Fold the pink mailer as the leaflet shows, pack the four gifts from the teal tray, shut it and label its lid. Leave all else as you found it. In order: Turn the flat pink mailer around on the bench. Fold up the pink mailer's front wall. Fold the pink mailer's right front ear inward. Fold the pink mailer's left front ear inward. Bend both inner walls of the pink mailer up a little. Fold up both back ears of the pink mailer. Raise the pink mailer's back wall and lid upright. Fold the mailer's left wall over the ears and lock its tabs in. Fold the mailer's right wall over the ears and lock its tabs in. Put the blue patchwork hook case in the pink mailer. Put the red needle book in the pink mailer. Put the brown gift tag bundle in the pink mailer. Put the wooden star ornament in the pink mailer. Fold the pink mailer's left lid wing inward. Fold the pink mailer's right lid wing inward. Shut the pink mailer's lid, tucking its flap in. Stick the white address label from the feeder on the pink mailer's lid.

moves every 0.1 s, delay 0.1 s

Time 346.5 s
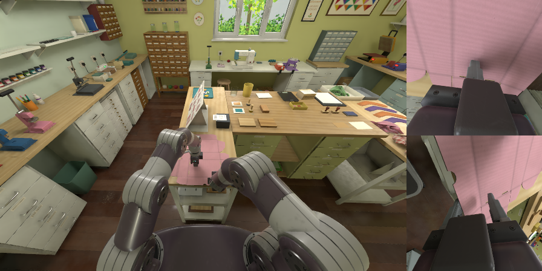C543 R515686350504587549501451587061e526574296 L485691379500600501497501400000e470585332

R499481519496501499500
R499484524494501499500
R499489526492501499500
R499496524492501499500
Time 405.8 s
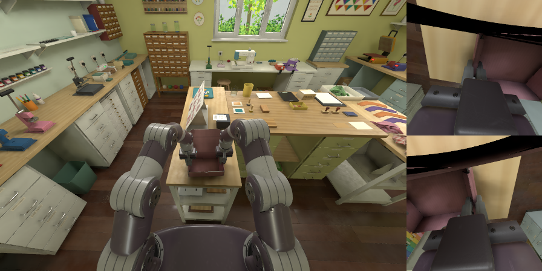C543 R527680377500600500600500502012e534572329 L475682376500600501600500501010e464575328

hold
hold
hold
hold
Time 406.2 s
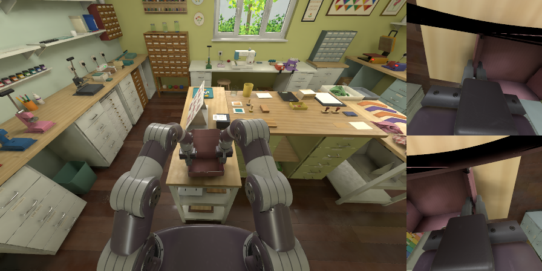C543 R527680377500600501600500502012e534572329 L475682376500600501600500501010e464575328

R503503500
hold
hold
hold
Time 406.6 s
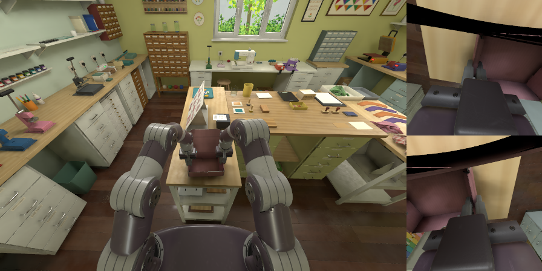C543 R527680377500600501600500502011e534572329 L475682376500600501600500501010e464575328

hold
hold
hold
hold
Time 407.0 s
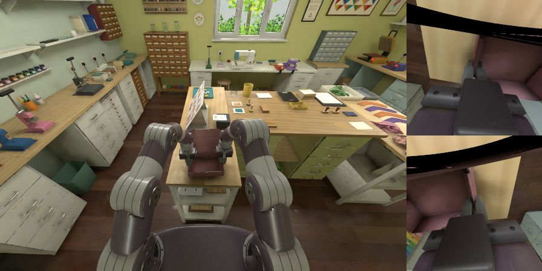C543 R527680377500600501600500502011e534572329 L475682376500600501600500501010e464575328

hold
hold
hold
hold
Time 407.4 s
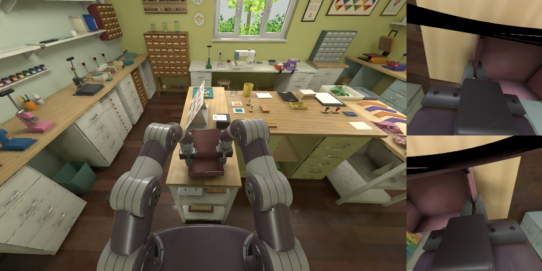C543 R527680377500600501600500502011e534572329 L475682376500600501600500501010e464575328

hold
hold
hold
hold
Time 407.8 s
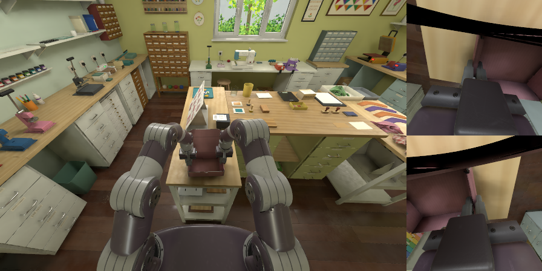C543 R527681377500600501600500502011e534572329 L475682376500600501600500501010e464575328

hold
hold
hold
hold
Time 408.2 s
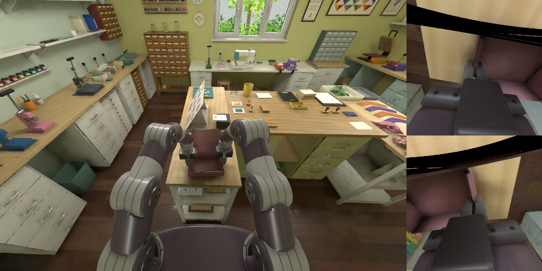C543 R527681377500600501600500502011e534572329 L475682376500600501600500501010e464575328

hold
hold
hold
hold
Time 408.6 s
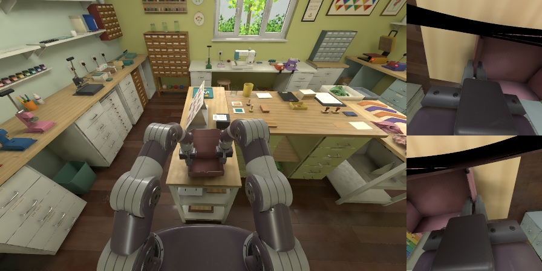C543 R527681376500600501600500502011e534572329 L475682376500600501600500501010e464575328

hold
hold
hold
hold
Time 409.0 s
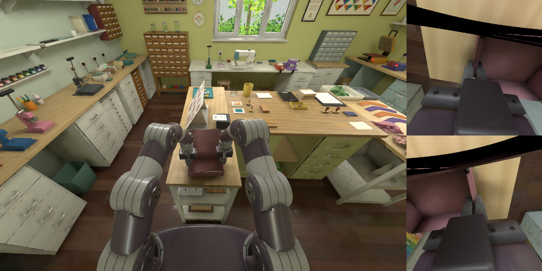C543 R527681376500600501600500502010e534572329 L475682376500600502600500501010e464575328

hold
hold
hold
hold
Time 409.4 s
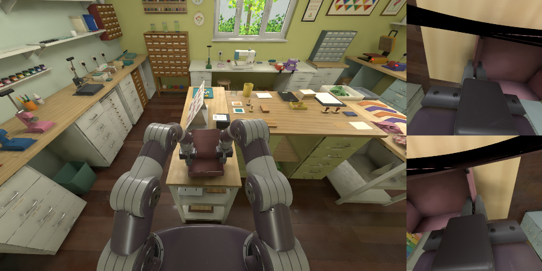C543 R527681376500600501600500502010e534572329 L475682376500600502600500501010e464575328

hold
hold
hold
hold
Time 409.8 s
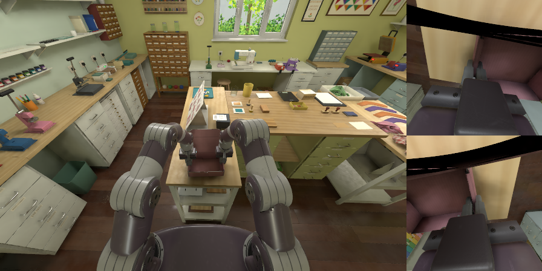C543 R527681376500600501600500502010e534572329 L475682376500600502600500501010e464575328

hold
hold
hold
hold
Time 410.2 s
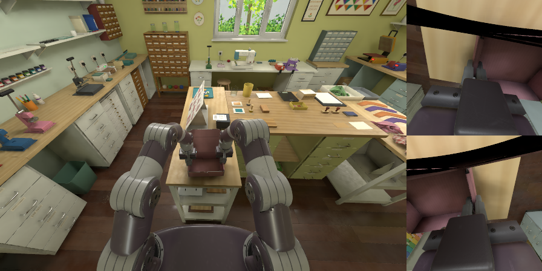C543 R527681376500600501600500502010e534572329 L475682376500600502600500501010e464575328

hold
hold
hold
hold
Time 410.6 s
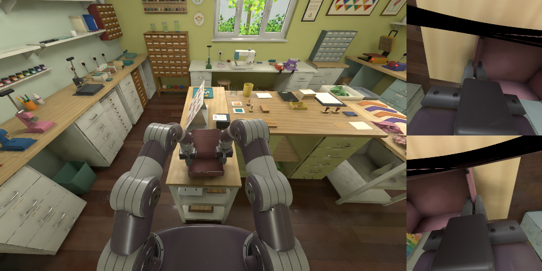C543 R527681376500600501600500502009e534572329 L475682376500600502600500501010e464575328

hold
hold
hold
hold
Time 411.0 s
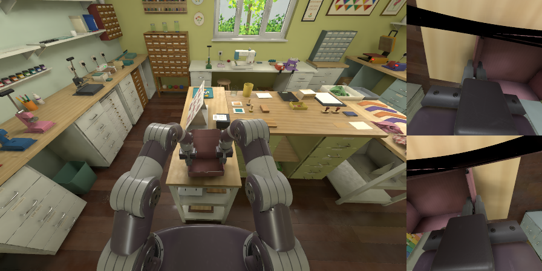C543 R527681376500600501600500502009e534572329 L475682376500600502600500501010e464575328

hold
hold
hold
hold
